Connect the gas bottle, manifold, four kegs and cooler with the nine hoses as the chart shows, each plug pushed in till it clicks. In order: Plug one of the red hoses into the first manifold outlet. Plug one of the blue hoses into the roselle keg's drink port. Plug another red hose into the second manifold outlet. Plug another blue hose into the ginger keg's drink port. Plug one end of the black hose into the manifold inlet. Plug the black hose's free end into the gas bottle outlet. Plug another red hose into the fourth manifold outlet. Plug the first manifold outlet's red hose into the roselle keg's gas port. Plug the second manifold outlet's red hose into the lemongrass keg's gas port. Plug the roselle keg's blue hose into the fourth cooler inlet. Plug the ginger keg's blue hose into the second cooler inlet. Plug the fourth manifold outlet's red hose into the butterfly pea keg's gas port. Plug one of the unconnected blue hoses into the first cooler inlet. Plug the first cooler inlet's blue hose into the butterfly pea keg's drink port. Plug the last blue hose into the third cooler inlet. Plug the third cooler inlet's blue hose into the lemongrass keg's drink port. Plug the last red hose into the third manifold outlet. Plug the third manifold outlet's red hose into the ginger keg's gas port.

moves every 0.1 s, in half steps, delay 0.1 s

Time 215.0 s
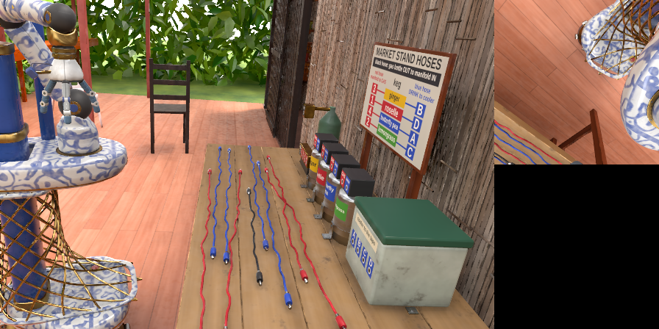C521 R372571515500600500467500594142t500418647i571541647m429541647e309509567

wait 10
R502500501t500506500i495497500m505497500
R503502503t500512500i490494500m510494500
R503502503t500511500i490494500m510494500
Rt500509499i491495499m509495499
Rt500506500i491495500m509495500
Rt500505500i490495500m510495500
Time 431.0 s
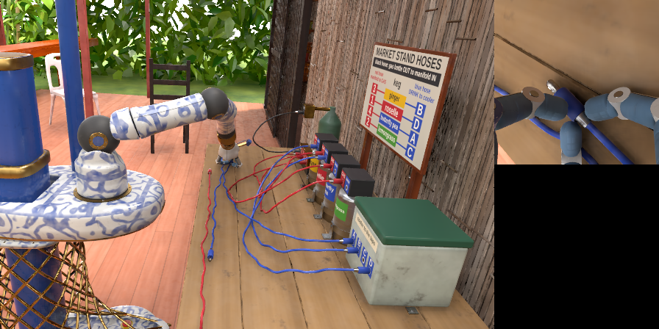C521 R488651640511579561487562422013t500484633i513507633m486502632e473561532

Rt500500499i495497500m502504500
Rt500501499i499499499m504503499
Rt500504497i494496495m508501496
hold
hold
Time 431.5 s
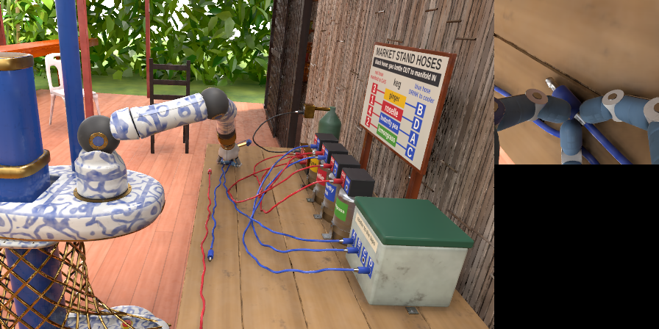C521 R488651640511579561487562422009t500486632i510506633m488502632e473561532

hold
R502506500m508501497
R502508500t500503500i494497496
Rt500503499i493497495m509500496
hold
Rt500501500i495498497m507501498
hold
Rt500502500i494497496m508501497
R504508500t500503499i493497495m509500496
hold
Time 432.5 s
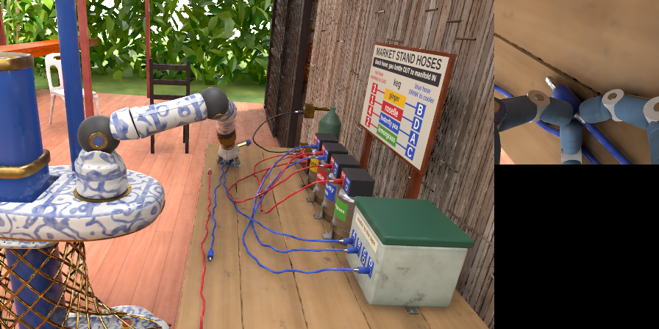C521 R488651640511579561487562423008t500488631i511505633m488502632e473561532

R504506500t500504498i492496494m510500495
R502494498i491496493m511499494
R504482498
R514476496t500504498i490495492m512498493
R524478491t500503499i488495492m512499493
R530496489t500503499i488495491m513499493
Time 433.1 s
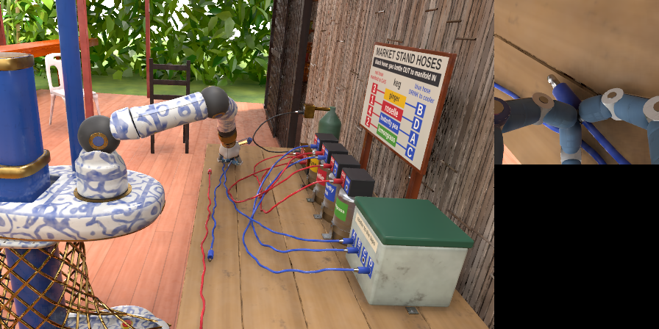C521 R490648640511579561487562422005t500492629i511505633m489500631e473560531

R530514489t500502499m512499493
R518522493t500498500i492498494m508501495
R508520498t500491503i501503498m499507499
R502510500t500486504i507506500m493510501
Rt500487503i508507500m490509501
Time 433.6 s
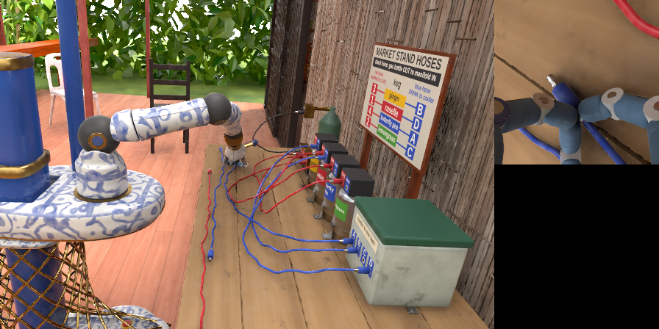C521 R495651638511579561487562422008t500488630i512506632m489503631e475565528

Rt500492502m492507502
Rt500498501i504503501
Ri503502501m498503501
Rt500501500
hold
Rm499503501
R500502500500502500500
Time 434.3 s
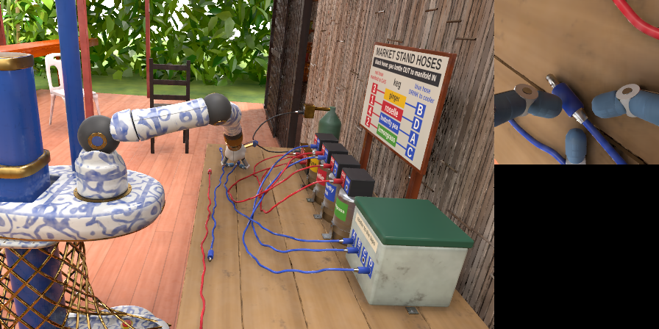C521 R495651638511579561487562422028t500478633i520511632m481510632e475565528

R500504504500512500500
R500504508500518500500
R498504508500514500500
Ri499501501
Ri499501500
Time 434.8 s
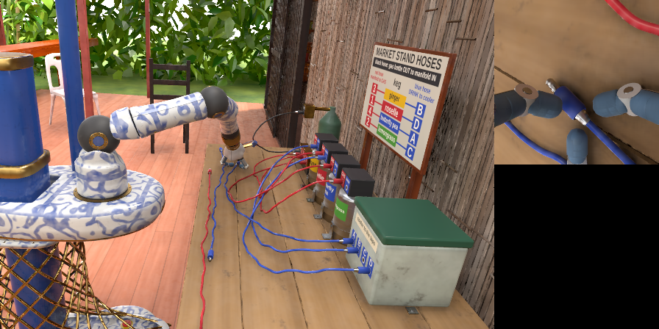C521 R495651638516579559479561424029t500478633i521511633m481511632e473560532

Rt500503500i497500500m501500501
Rt500505500i495498500m503498501
hold
Rt500504500i495498500m504497500
R502504502t500504500i495498500m505498500
Rt500504500i495498500m505498500
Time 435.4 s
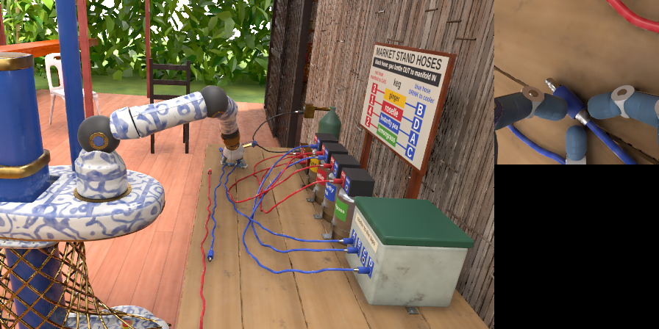C521 R495651638516579559479561424020t500483633i516509633m484509633e472560533

Rt500499500i495498500m505498500
Ri495497500m505497500
Ri495497500m505497500
Rt500501499i498499498m502499498
Rt500505497i495498495m505498495
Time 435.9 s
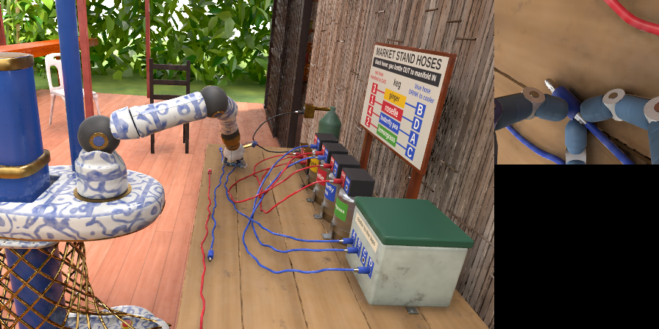C521 R495651638517579559479561424011t500483633i511505634m489505634e472560533

Ri494498494m506498495
Rt500503499i495498496m504499497
hold
R500504502i495498497m505499497
hold
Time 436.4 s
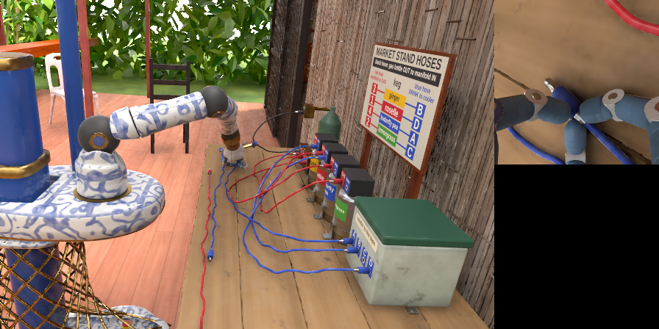C521 R496651639517579559479562424009t500486631i511506632m489505632e472560533

hold
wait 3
R500490498
R500474494
R498454490i494498496m506499496
R498442486t500502500i493498496m507498495
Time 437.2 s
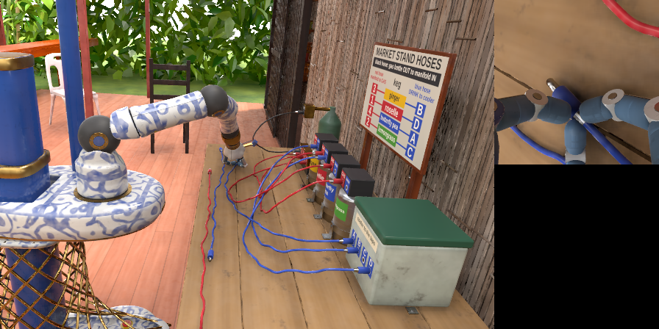C521 R496649638517579559479562424009t500486631i511505632m489505632e472559532

R501428480500508500500i492497495m508498495e491450470
R507422466500516500500t500502499m509497494e483434467
R520430437500522500500t500505497i491495494m509496494e479424455
R537446407500528500500i490495493m510495493e476424441
R549456388500532500500t500505497i489495492e470426435
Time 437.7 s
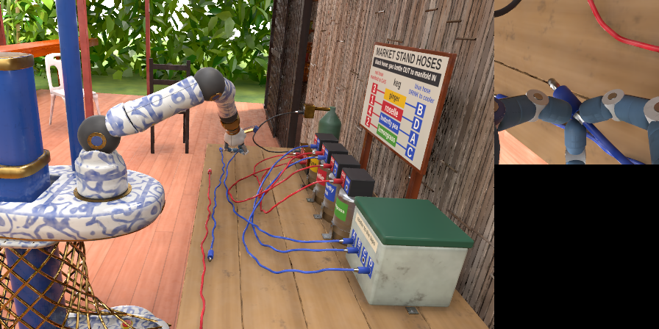C521 R499630627525578557470562428008t500488631i511505633m489505632e467539520

R548460384500534502500t500505498i488494492m512495492
R550464382498538502500t500505498i488494491m512494491
R550466382498540502500
R550464382498540500500t500503499i487495491m513495491
R552464382500540500500
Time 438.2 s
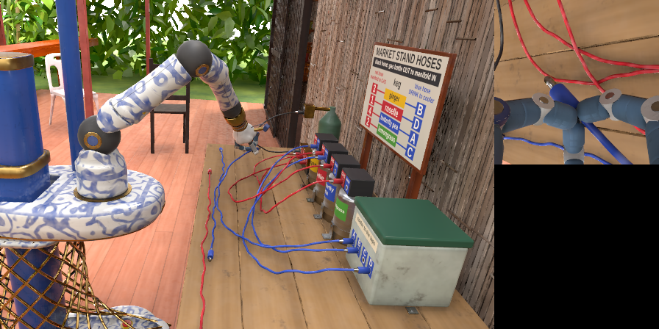C521 R511620599540578547450562440004t500492628i510504632m490503633e459525508

R552464382500542500500
R552466382498542502500t500503500
R552466382498540502500
R552466384500540500500
R552464382500540500500e473484467
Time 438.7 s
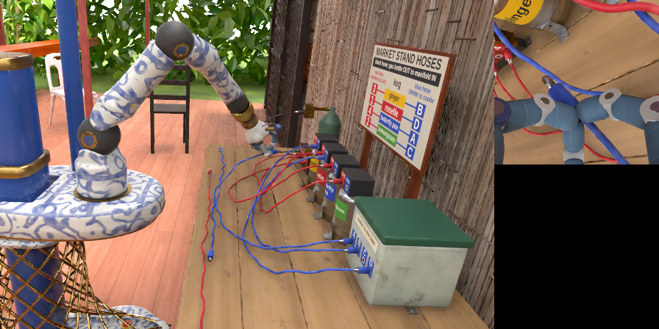C521 R525611568554579530431562462003t500493628i510503633m490503633e448515498

R552462384500538500500e481490465
R552464384498536500500
R553466386498534500500
R553474398500528500500
R553484414500522500500
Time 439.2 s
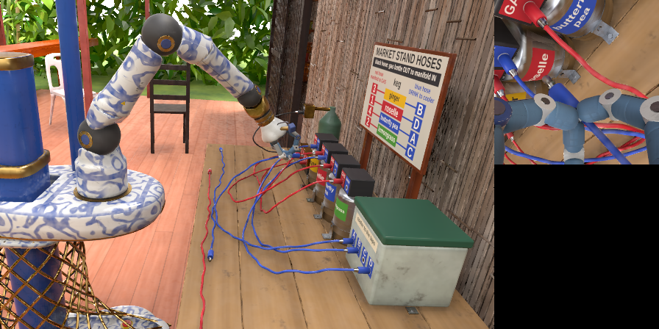C521 R540601534561579509422562489003t500493628i510504633m490503633e443513487

R554502440498516500500
R553518462498510500500
R543524483
R530520495500502498500
R514510502
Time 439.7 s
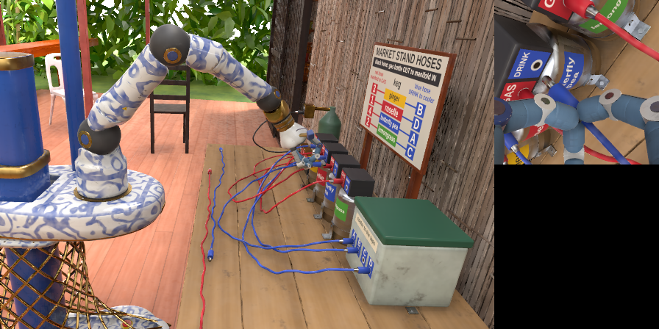C521 R552603522561579502421561497003t500493628i510504633m490503633e450519484

hold
hold
hold
hold
R510506506
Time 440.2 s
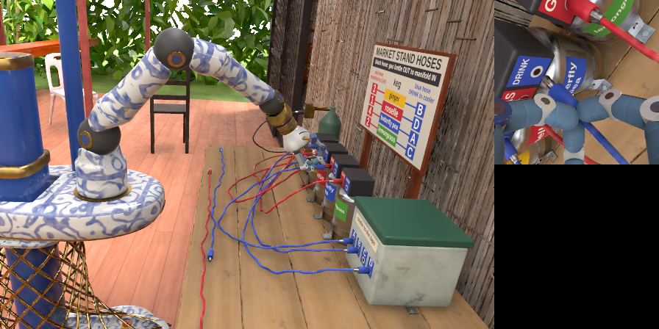C521 R554604522562579502421562498003t500493628i510504633m490503633e451520485

R520512511
R522514511
R516510510
R512508508
R510506506
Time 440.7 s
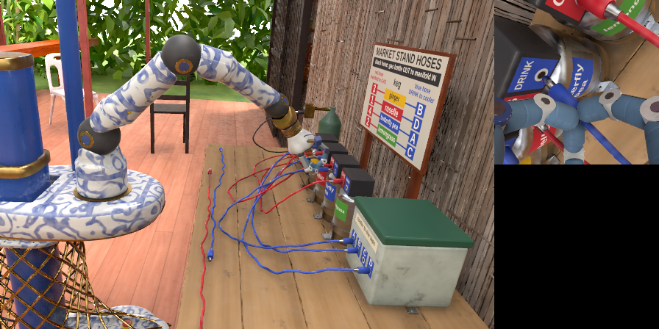C521 R558607524562579502421562497003t500493628i510504633m490503633e455523486

R508506504
R506504504
R506504502
R506502502
R506500498
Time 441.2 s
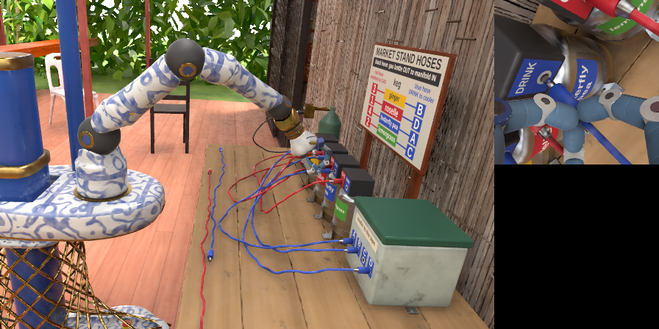C521 R560609525562579502421562497003t500493628i510504633m490503633e458525487

R504498496
R502498496
R502498498
hold
hold
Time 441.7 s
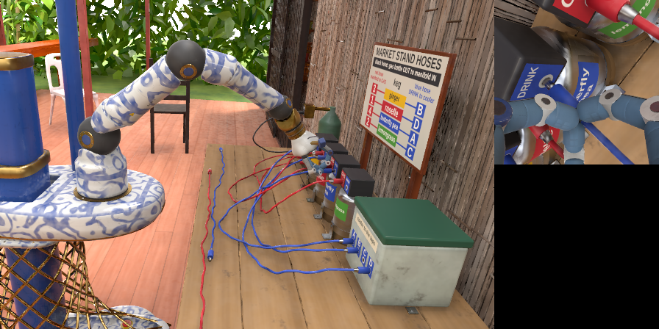C521 R561609525562579502421562497003t500493628i510504633m490503633e458526487

hold
R504498500
R510498500
R516498500
R518500499
R518500499t500502499i486494490m514494490
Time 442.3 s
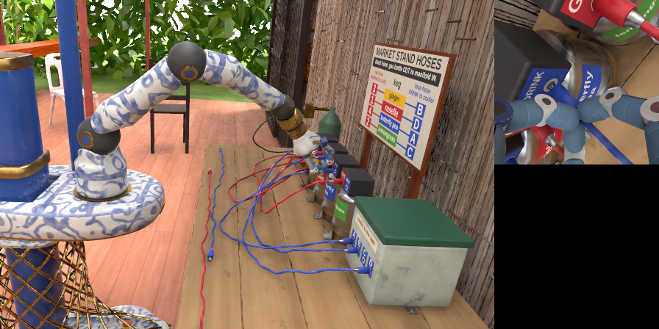C521 R563608525561579502421562497002t500494628i510504633m490504633e459528487

R520498499
R522500499
R524502499
R520502497
R518498497t500501500
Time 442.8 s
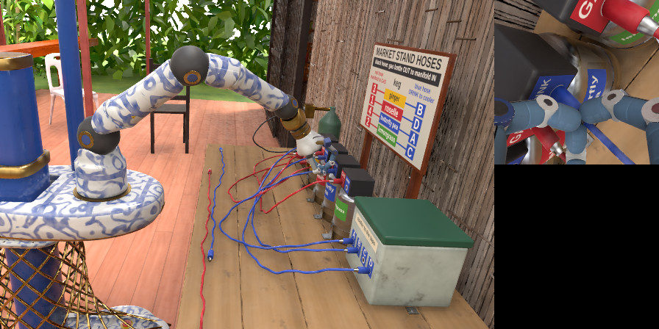C521 R565608525561579502421561497003t500495628i510506633m489506633e461529487

hold
hold
Rt500501500
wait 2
R506502498t500496501i492494493m509494493
R498502498t500487503i503500497m498500497
R496500498t500481506i510505499m491505499
R494500498t500482506i512507500m490507500
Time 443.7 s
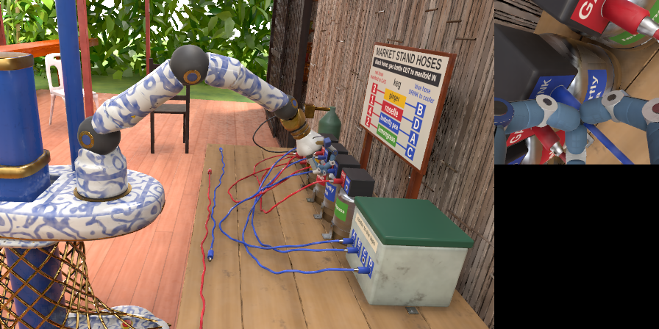C521 R565608525562579502422562497008t500489629i510506632m488506632e460528487

R492500498m491506500
R494500500t500491503i505503501m494504501
R494500500t500494501
R492498500t500496500m497503501
R492494502t500500499m497502501
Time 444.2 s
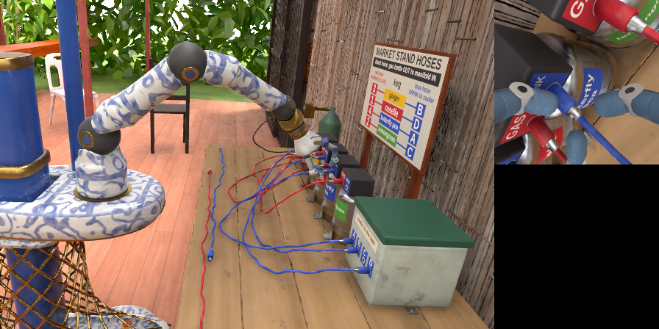C521 R563608524562578502422562497034t500473634i521512633m479512632e459527487

R492488502t500503499
R488472500t500504499
R482458497m500500501
R466452485500506500500m502499500
R447458474500514500500
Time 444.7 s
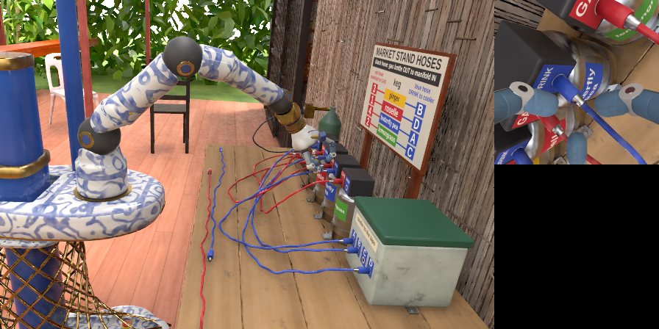C521 R560602524562578502422562497034t500476633i521512633m477513633e455523486

R423480460500526500500
R406506449500538502500t500502500i497498500m503498500
R400528441500550502500t500501499i498499499m502498499
R400542439500558502500t500504498i494496497m506496497e457472531
R400550441500562504500t500499500i499499500m501499500
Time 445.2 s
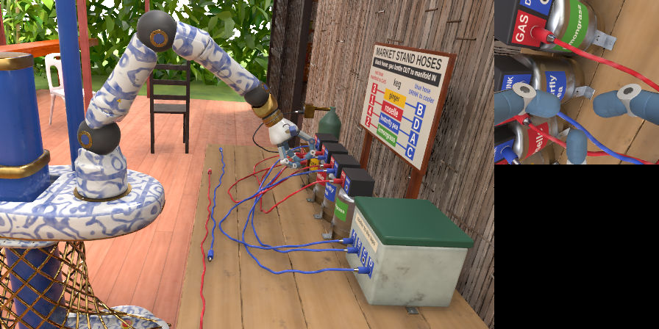C521 R537601511560578483426563523029t500477632i519511632m480511633e436508493

R404554443500562504500t500502499i496497498m505498498
R408556443500562502500t500500501i501501501m499501501
R412556445500562502500t500502499i498499499m502499499
R410554443500564502500t500500501i502501501m498501501
R410556443500564504500t500500501
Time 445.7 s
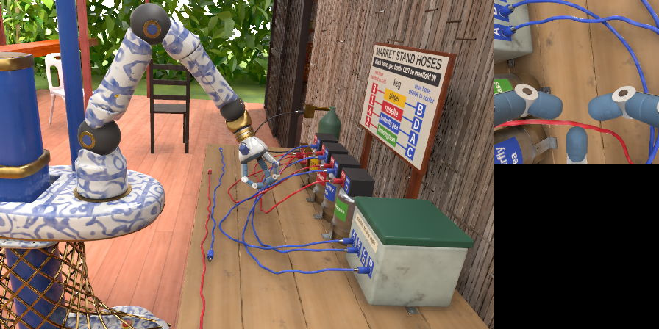C521 R512615495542579454449562560023t500479632i517510631m484510631e436508497

R406558441500562504500i502501501
R406558441498560502500
R410558443498556502500
R418558447500550502500e533522481
R435558458500540502500e537526479
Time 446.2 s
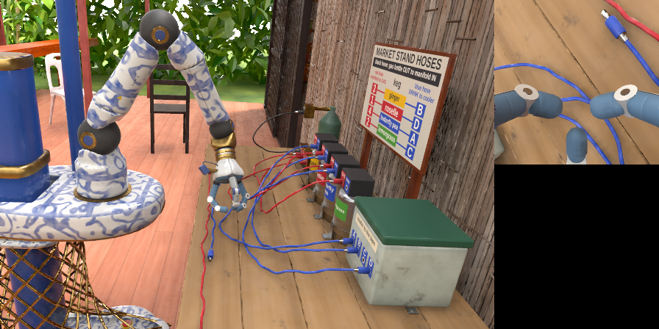C521 R487629480513579440485562577026t500479633i518510632m482510632e443512495

R453558469500528502500
R476552485500516502500
R490542492
R496524498
R498508500
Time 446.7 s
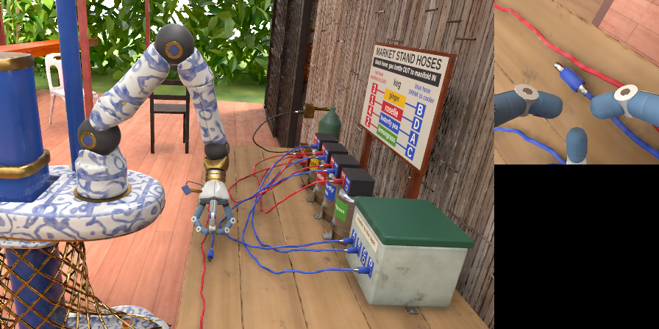C521 R478642474501579438499562579026t500479633i518510632m482510632e451518492

hold
R500500500
R502500496t500498500i502501501m498501501
R501500478
R499502456500502500500m498501500
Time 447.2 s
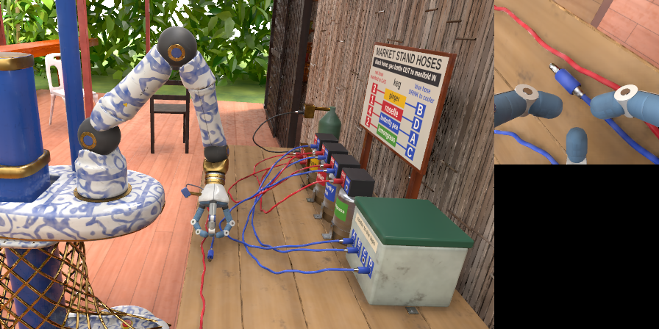C521 R478643474501579438499562579026t500478633i519510632m482511632e452519492

R498508442500504500500
R500514444500504500500
R501520460
R501522480
R510516494
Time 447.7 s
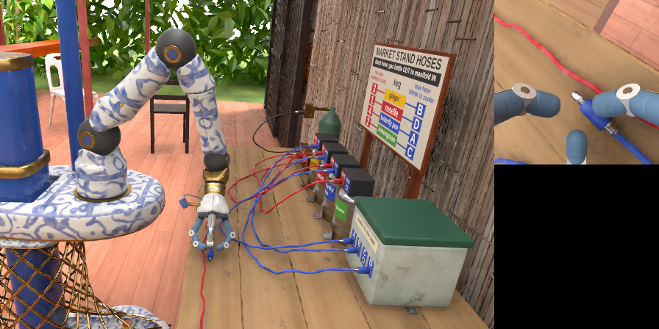C521 R478646461499579439501561579030t500477633i520511633m480512632e453521487

R522506499
R526500499
R526498499
R526498499
R526500501e508510492
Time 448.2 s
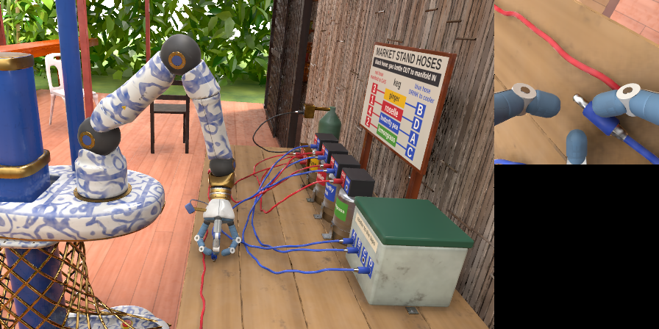C521 R483648461499579438501562579030t500477633i520511633m480512632e455523486

R516506502
R506512500
R502512500
R500508500
hold
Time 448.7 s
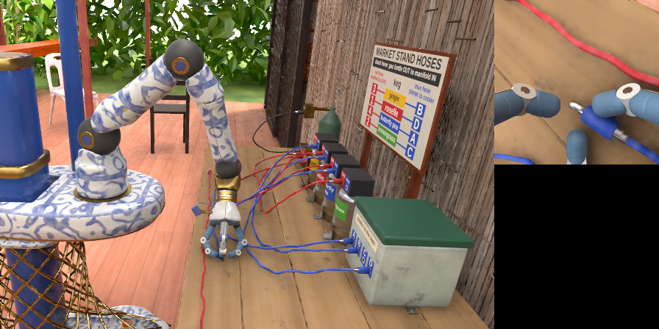C521 R487650461499579438501562579030t500477633i520511633m480512632e457526485

R498502500i500501500
hold
hold
hold
R496502514500488500500
